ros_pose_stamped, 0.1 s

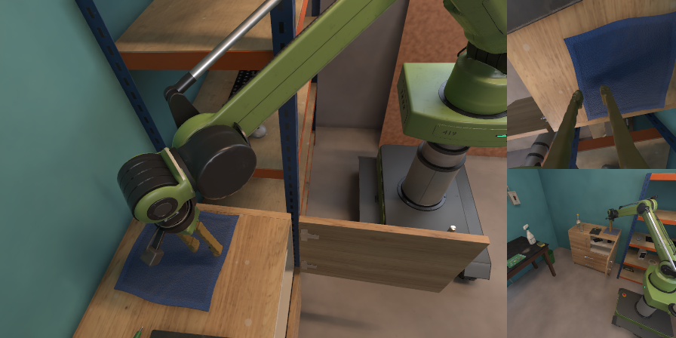R 658 -661 859, -12 1 -99, -4 -100 -1, 35. Camera 904 -428 1442, -61 -22 -76, -20 97 -13
pose: {position: {x: 0.6585, y: -0.6610, z: 0.8587}, orientation: {x: -0.998, y: 0.021, z: 0.061, w: 0.006}}
gripper: {position: 0.0355}

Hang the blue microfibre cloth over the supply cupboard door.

pose: {position: {x: 0.6576, y: -0.6621, z: 0.8530}, orientation: {x: -0.998, y: 0.021, z: 0.062, w: 0.003}}
gripper: {position: 0.0327}
